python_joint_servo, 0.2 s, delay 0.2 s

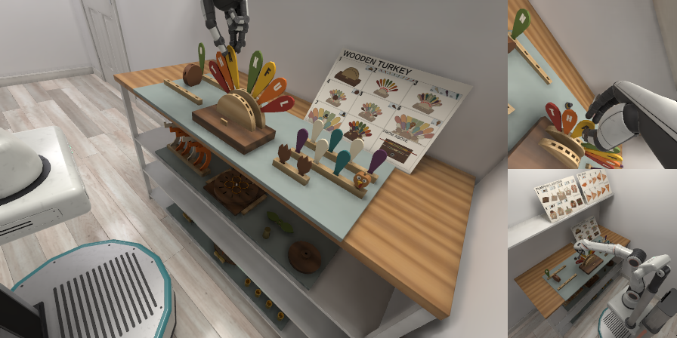R joints -17 6 102 -48 44 10, 671 93 1111, 10 -36 -93, 98 19 3, 23, tips 21 44 177, 32 89 178, 8 89 178, -14 57 94, -31 56 85. Torso joints 514. Base. Camera 219 -557 1297, 54 54 -65, 77 -62 12
arm.servo_j([-0.297, 0.107, 1.789, -0.833, 0.769, 0.172])
arm.gripper.move(0.023)
arm.move_thumb(0.021, 0.044, 0.177)
arm.move_index(0.032, 0.089, 0.178)
arm.move_middle(0.008, 0.089, 0.178)
arm.move_ring(-0.014, 0.057, 0.094)
arm.move_little(-0.031, 0.056, 0.085)
torso.move(0.514)
base.move(0.000, 0.000, 0.000)

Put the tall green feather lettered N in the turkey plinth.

arm.servo_j([-0.368, 0.146, 1.641, -0.812, 0.915, 0.113])
arm.gripper.move(0.024)
arm.move_thumb(0.022, 0.043, 0.177)
arm.move_index(0.033, 0.088, 0.178)
arm.move_little(-0.030, 0.056, 0.085)
